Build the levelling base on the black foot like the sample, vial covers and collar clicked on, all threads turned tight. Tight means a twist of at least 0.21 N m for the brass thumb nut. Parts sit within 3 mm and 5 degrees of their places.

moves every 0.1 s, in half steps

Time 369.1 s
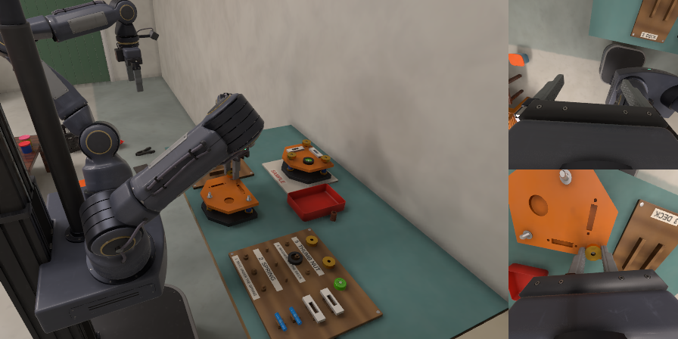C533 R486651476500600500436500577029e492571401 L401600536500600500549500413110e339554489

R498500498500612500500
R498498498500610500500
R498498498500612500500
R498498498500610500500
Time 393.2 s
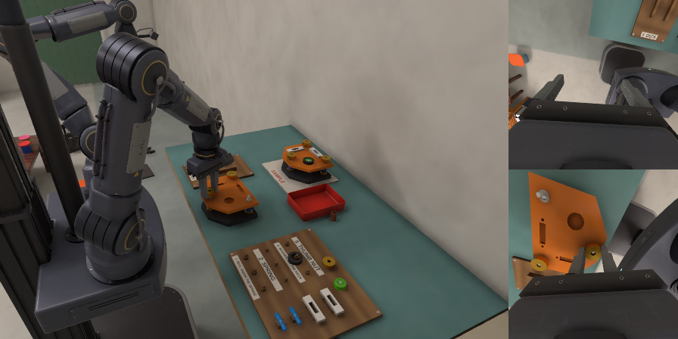C533 R471651451500600500435500424029e451542394 L401600536500600500549500413110e339554489

R500502498500608500510
R500502498500572500508
hold
hold
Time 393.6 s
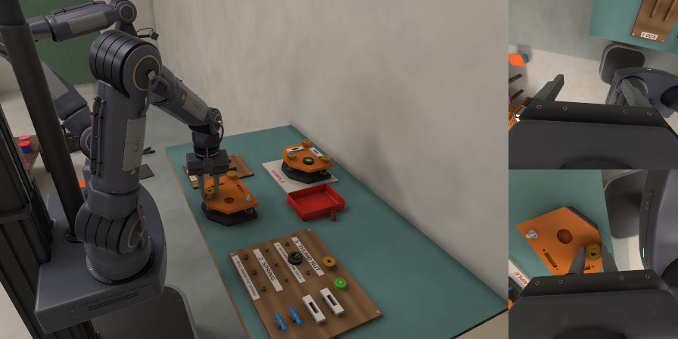C533 R471651451500600500403500475034e448542396 L401600536500600500549500413110e339554489

hold
R498500498
R498500498500494500500
R500500498500458500500
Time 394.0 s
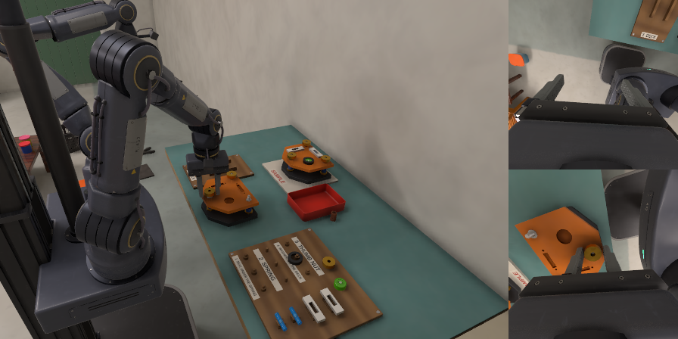C533 R471651451500600500404500472037e448542396 L401600536500600500549500413110e339554489

R500498498500416500500
R500498498500392500500
R500500498500390500500
R500500498500390500500
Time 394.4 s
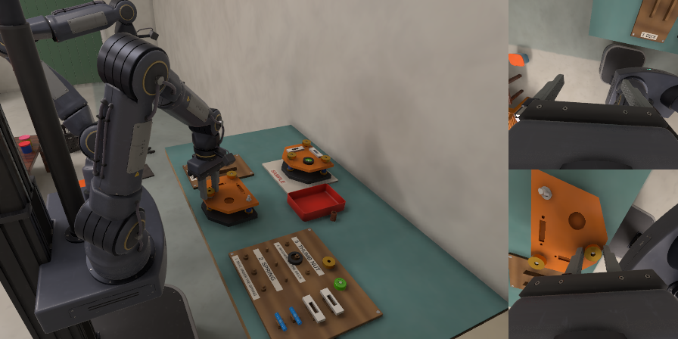C533 R471651451500600500439500420037e452543394 L401600536500600500549500413110e339554489

R498500498502388500500
R498498498502390500500
R500498500500388500500
R500500500500390500500
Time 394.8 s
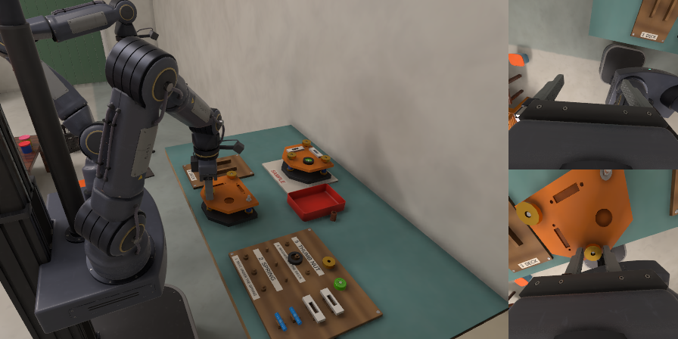C533 R471651451500600500524500403037e456544391 L401600536500600500549500413110e339554489

R500500498500390500500
R498500498500390500500
R500498498500390500500
R500500498500390500500
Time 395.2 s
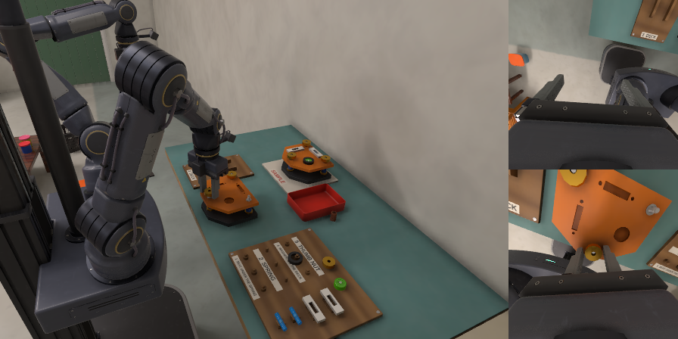C533 R471651451499600500585501448037e460545390 L401600536500600500549500413110e339554489

R500500498500388500500
R498500498500390500500
R500500498500390500500
R500500498500388500500
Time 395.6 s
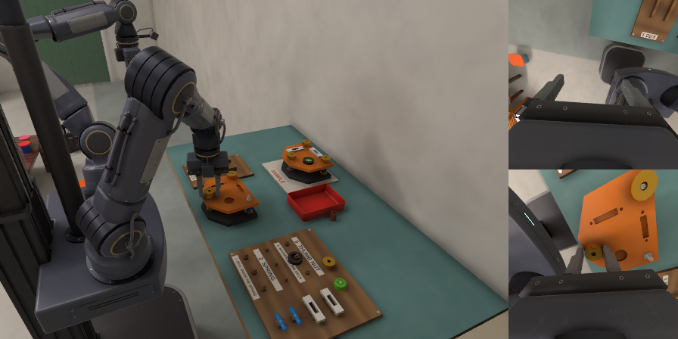C533 R471651451499600499597501523037e464547388 L401600536500600500549500413110e339554489

R500500500500388500500
R498498500500388500500
R500498498500390500500
R500500498502390500500e526514487
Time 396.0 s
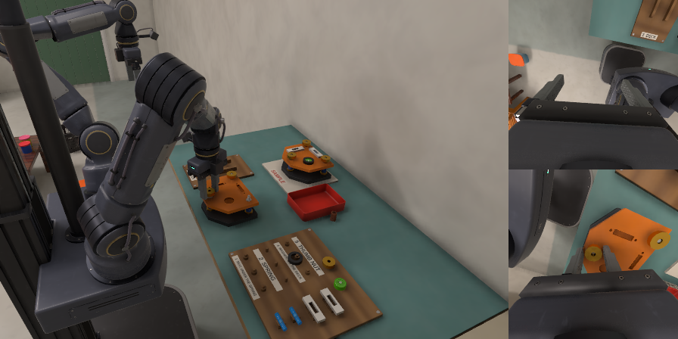C533 R471651451500600499552501585037e468549386 L401600536500600500549500413110e339554489

R500500498502388500500
R500500498500390500500
R500498498500388500500
R498500500500390500500
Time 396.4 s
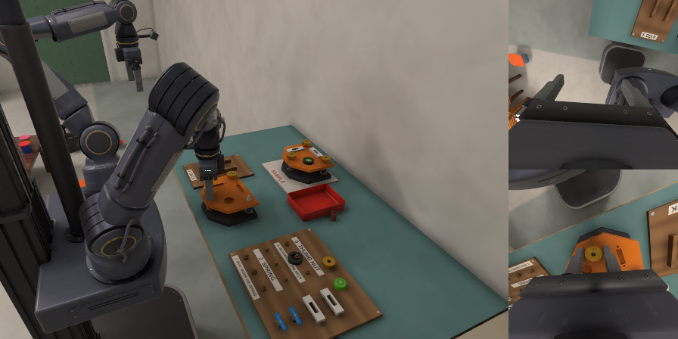C533 R471651451500600499476501597037e473552384 L401600536500600500549500413110e339554489

R498500498500388500500
R500500498500390500500
R500498498500394500500
R498498500502432500500
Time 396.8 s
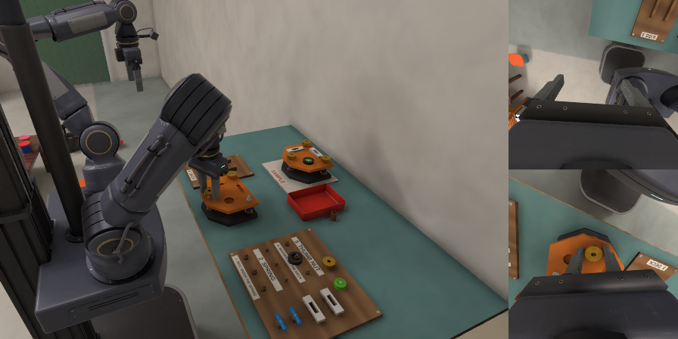C533 R471651451500600500417501555037e478556382 L401600536500600500549500413110e339554489

hold
R498500498
R500500498500500500489
hold
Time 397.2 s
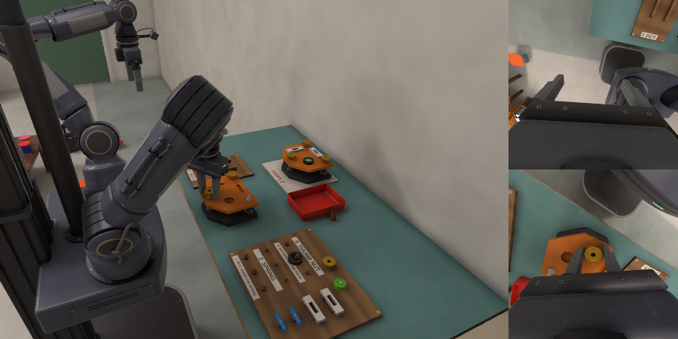C533 R471651451500600500414500551036e479557382 L401600536500600500549500413110e339554489

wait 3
R500500498500500500496
hold
hold
R500500498500544500500
R500500498500588500500
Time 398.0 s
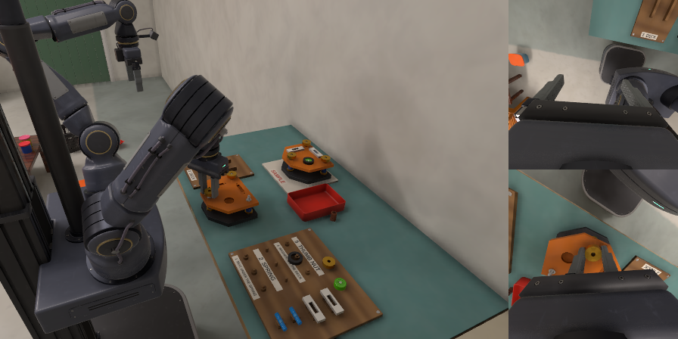C533 R471651451500600500419500559029e478556382 L401600536500600500549500413110e339554489

R500500498500612500500
R500498498500612500500
R500498498500610500500
R500498498500610500500
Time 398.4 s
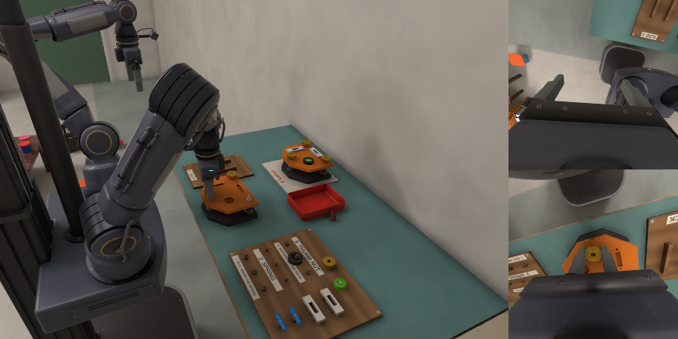C533 R471651451500600500485500599029e473552384 L401600536500600500549500413110e339554489

R500498498500610500500
R500498498500610500500
R500498498500614500500
R500498498500610500500
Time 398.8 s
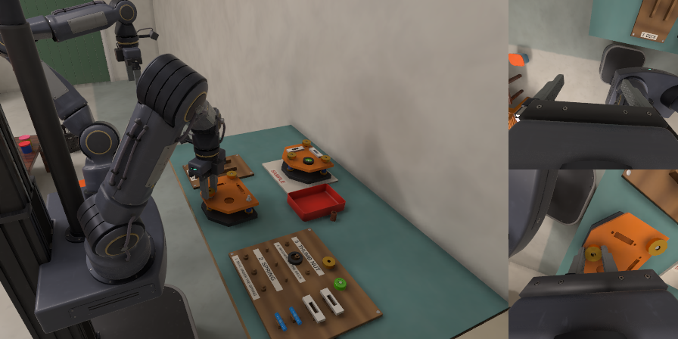C533 R471651451500600500560500580029e468549386 L401600536500600500549500413110e339554489

R498498498500610500500
R498498498500612500500
R498498498500610500500
R498498498500612500500
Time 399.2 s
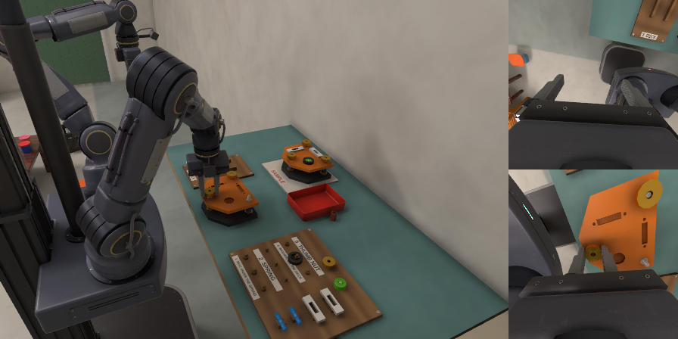C533 R471651451500600500599500515029e464547388 L401600536500600500549500413110e339554489

R498498498500610502500
R498498498500612502500
R498498498500612500500
R498498498500612500500
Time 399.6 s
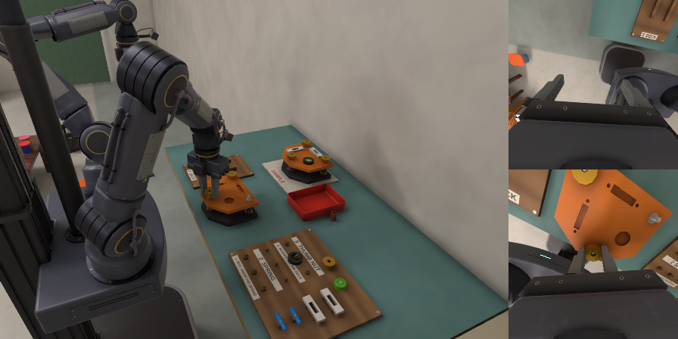C533 R471651451500600500586500449029e460545390 L401600536500600500549500413110e339554489

R498498498500612500500
R498498498500612500500
R498498498500610500500
R498498498500610500500
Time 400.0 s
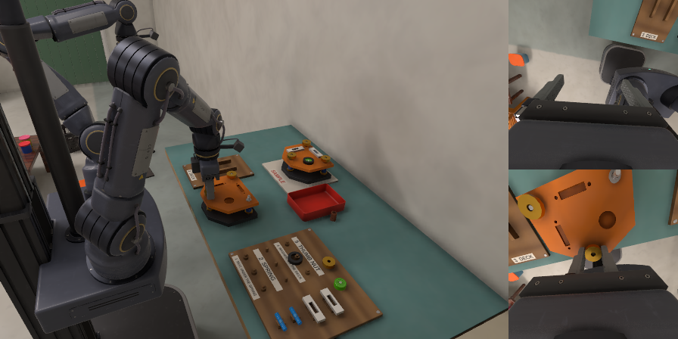C533 R471651451500600500515500401029e456544392 L401600536500600500549500413110e339554489

R498498498500610500500
R498498498500610500500
R498498498500612500500
R498498498500612500500
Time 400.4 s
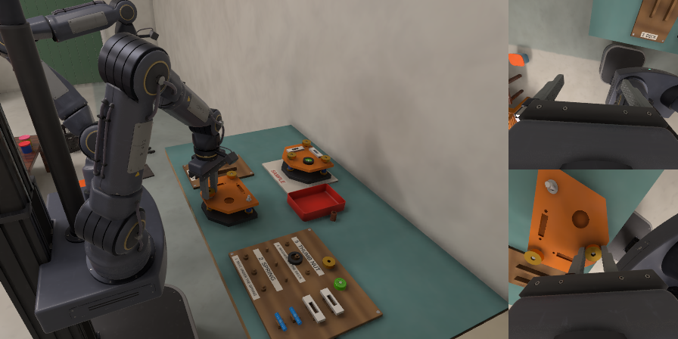C533 R471651451500600500441500420029e451543394 L401600536500600500549500413110e339554489

R498498498500610500500
R498496498500604500510e486496506
R498496498500568500508
hold
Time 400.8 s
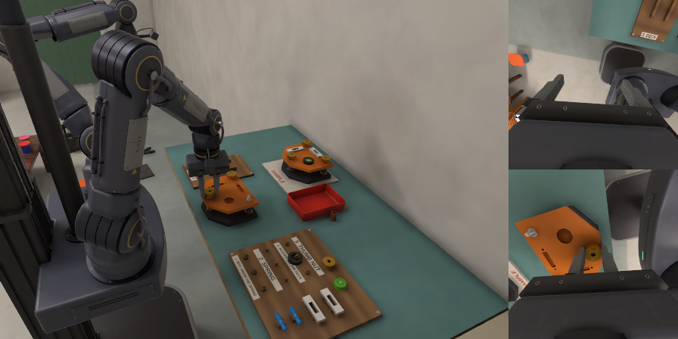C533 R471652451500600500403500474029e448542396 L401600536500600500549500413110e339554489

hold
R500498500500492500500
R500500500500456500500
R500500498500416500500
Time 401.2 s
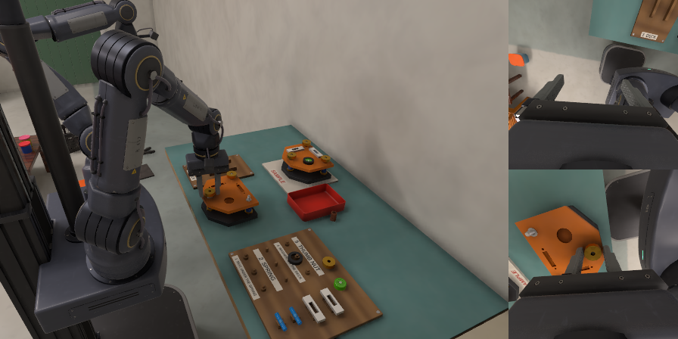C533 R471651451500600500406500465037e449542396 L401600536500600500549500413110e339554489

R500500498502392500500
R500500498500390500500
R500500498500388500500
R500498498500388500500
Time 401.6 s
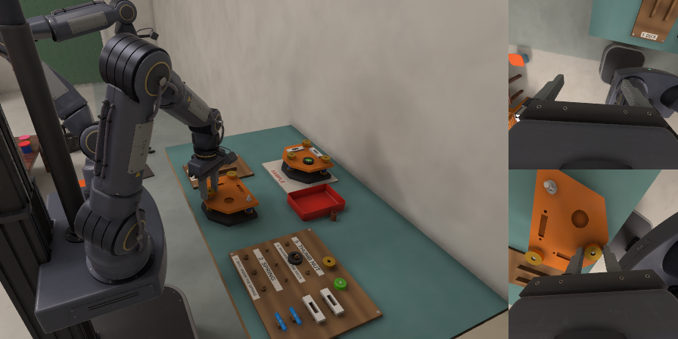C533 R471651451500600500456500410037e453543393 L401600536500600500549500413110e339554489

R500498498500388500500
R500500498500390500500
R498500498500390500500
R498500498500388500500
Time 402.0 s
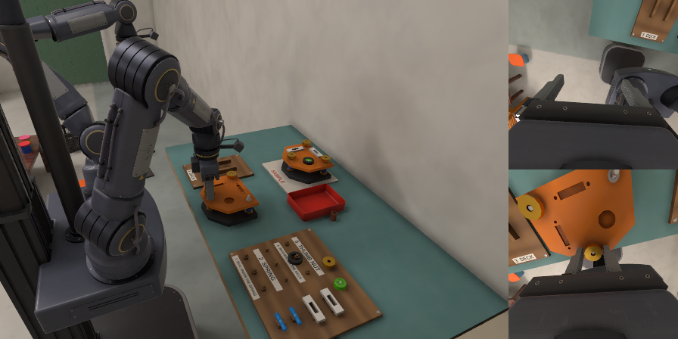C533 R471651451500600500533500406037e457544391 L401600536500600500549500413110e339554489

R498498498500388500500
R500500498500390500500
R500500500500388500500
R500500500500392500500
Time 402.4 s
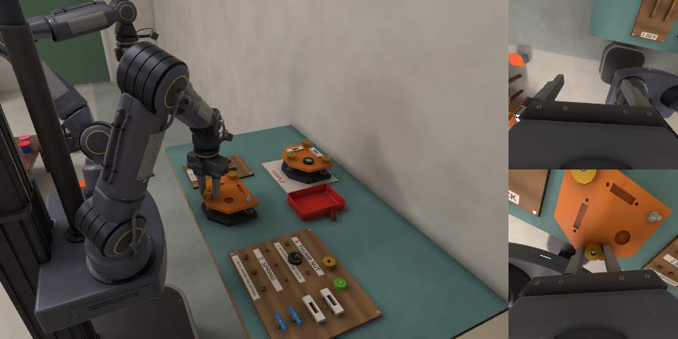C533 R471651451500600500590500457037e461546389 L401600536500600500549500413110e339554489

R500498498500390500500
R500498498500390500500
R500500498500390500500
R498500498500390500500
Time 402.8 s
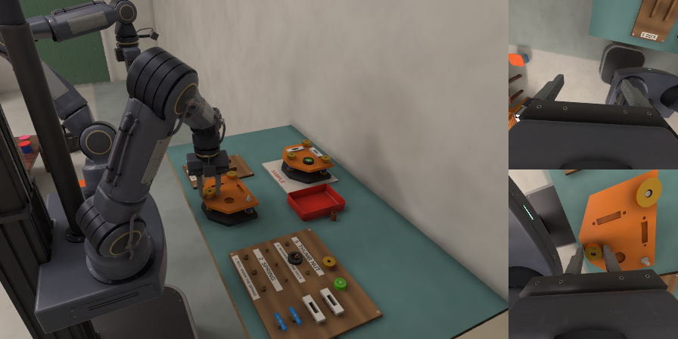C533 R471651451500600500595500533037e465548387 L401600536500600500549500413110e339554489

R498500498500388500500
R498498498500388500500
R500500500500388500500
R500500500500388500500
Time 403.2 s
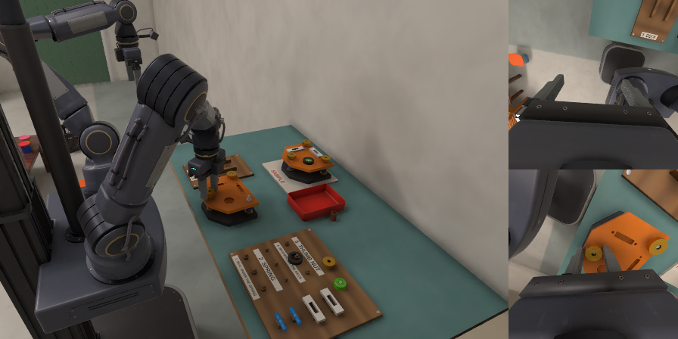C533 R471651451500600499544501590037e469550386 L401600536500600500549500413110e339554489

R500500498500388500500
R500498498500390500500
R500500498500390500500
R500500498500390500500
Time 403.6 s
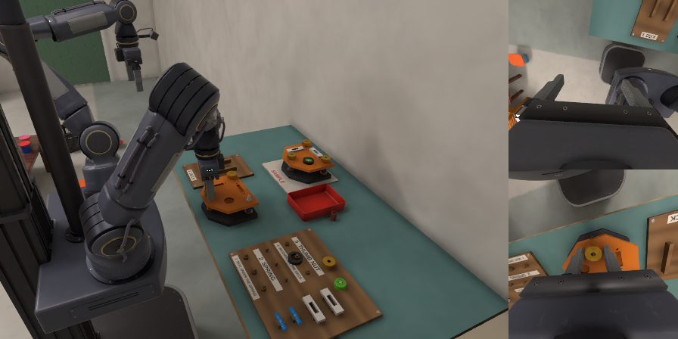C533 R471651451500600499467501594037e474553384 L401600536500600500549500413110e339554489

R498500498500390500500e530522487
R498498498500396500500
R500498500500434500500
R500500500500472500500
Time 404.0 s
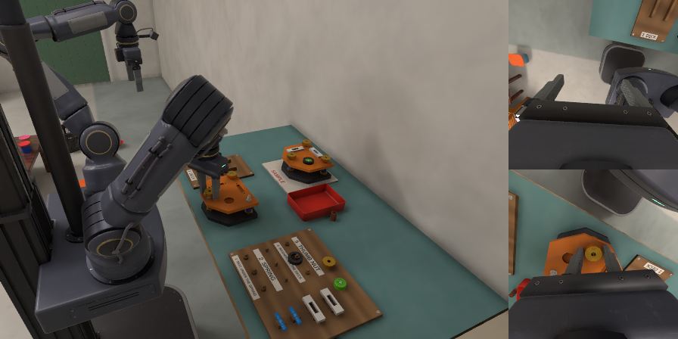C533 R471651451501600499415501553037e479557382 L401600536500600500549500413110e339554489

hold
R498500498502500500489
hold
hold
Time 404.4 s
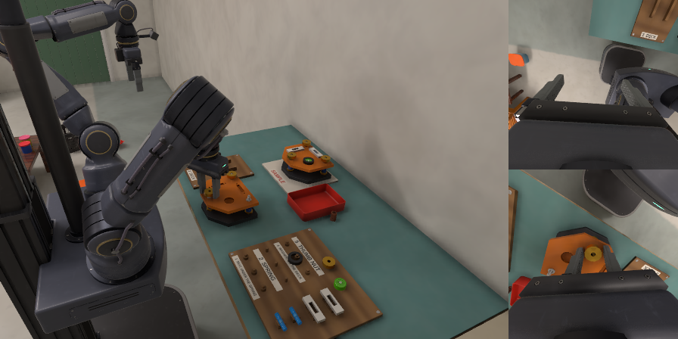C533 R471651451501600500414500551037e479557382 L401600536500600500549500413110e339554489

hold
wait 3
R500498498500500500496
hold
hold
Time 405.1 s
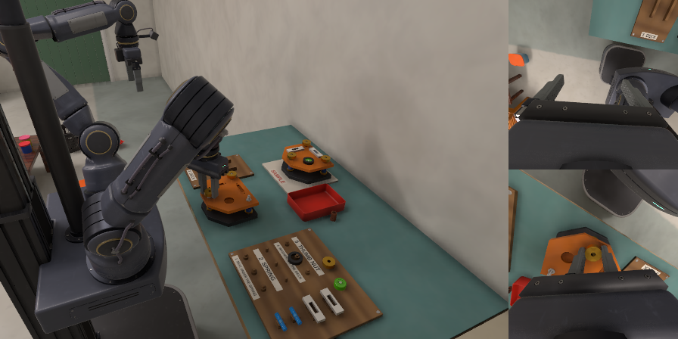C533 R471651451501600500414500551029e479557382 L401600536500600500549500413110e339554489

R500498498500544500500
R500498498500588500500
R500498498500608500500
R500498498500610500500
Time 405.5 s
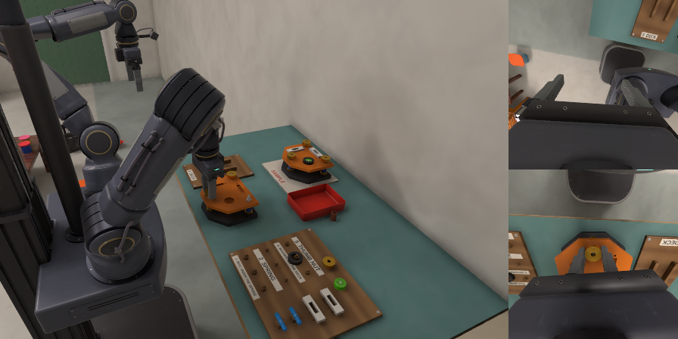C533 R471651451500600500457500590029e476554383 L401600536500600500549500413110e339554489

R500498498500614500500
R500498498500610500500
R500498498500610500500
R500498498500612500500
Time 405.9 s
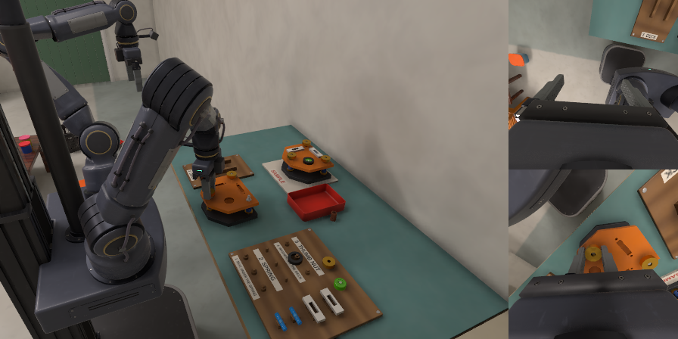C533 R471651451500600500523500597029e471551385 L401600536500600500549500413110e339554489

R500498498500614500500
R500498498500610500500
R500498498500612500500
R500498496500612500500
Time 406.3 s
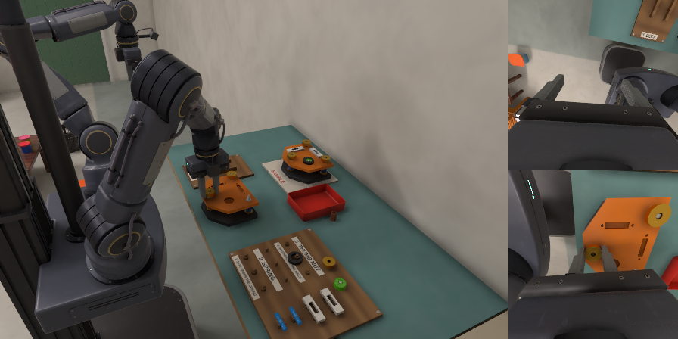C533 R471651451500600500590500544029e466548387 L401600536500600500549500413110e339554489

R498498496500610500500
R498498496500614500500
R498498496500612500500
R498496496500610500500
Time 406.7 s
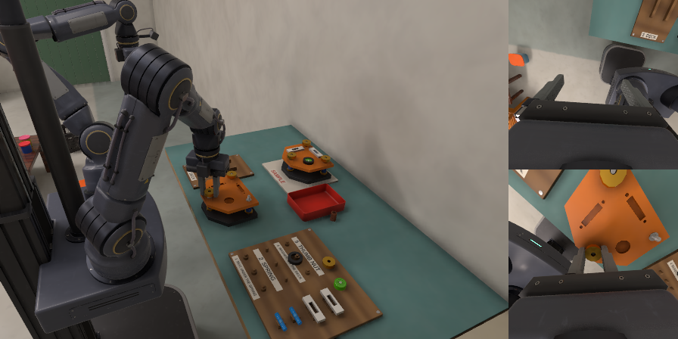C533 R471652451500600500594500467029e462546389 L401600536500600500549500413110e339554489

R498496496500612500500
R498496498500610500500
R498496498500610500500
R498496498500612500500
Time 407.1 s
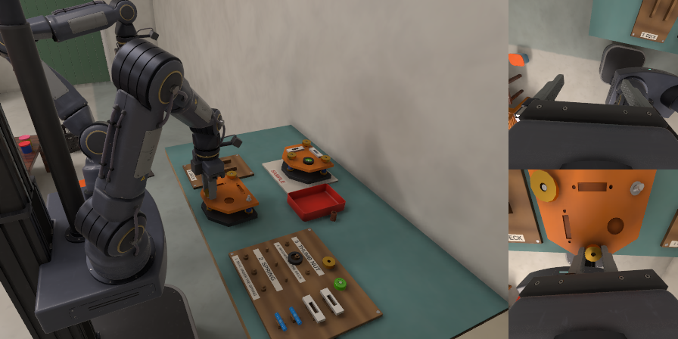C533 R471652451500600500543500410029e458545391 L401600536500600500549500413110e339554489

R498496498500612500500
R498496498502610500500
R498496498502610500500
R498496498500612500500
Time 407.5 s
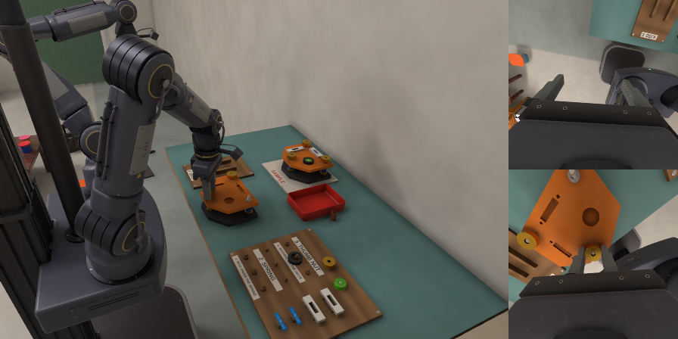C533 R471652451500600500467500406029e454543393 L401600536500600500549500413110e339554489

R498496498500612500500
R498496498500612500500
R498496498500612500500
R498496500500604500510
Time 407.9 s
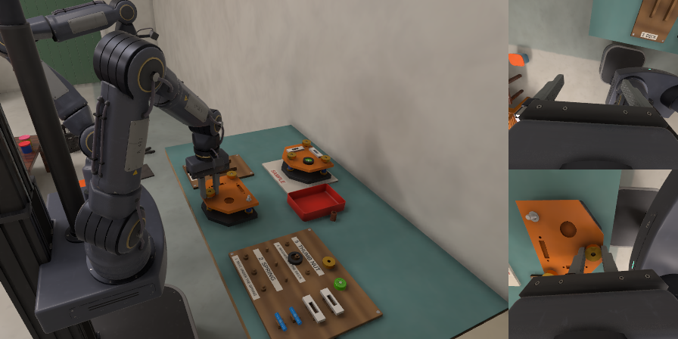C533 R471652451500600500410500457029e450542395 L401600536500600500549500413110e339554489

R498496500500568500508
hold
R498496500502504500500
R500498498500492500500
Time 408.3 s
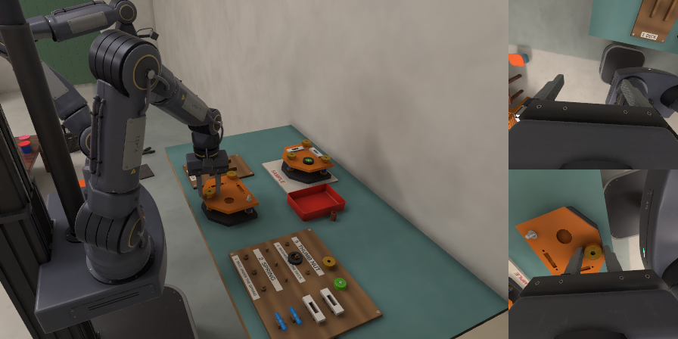C533 R471651451500600501403500476037e448542396 L401600536500600500549500413110e339554489

R500500496500456500500
R500500498500416500500
R500500498500394500500
R500500498500388500500
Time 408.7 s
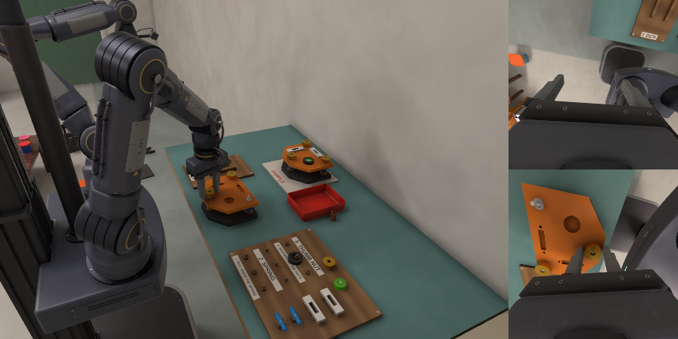C533 R471651451500600500433500426037e450542394 L401600536500600500549500413110e339554489

R500498498500390500500
R498498498500390500500
R500500498500390500500
R500500498500390500500
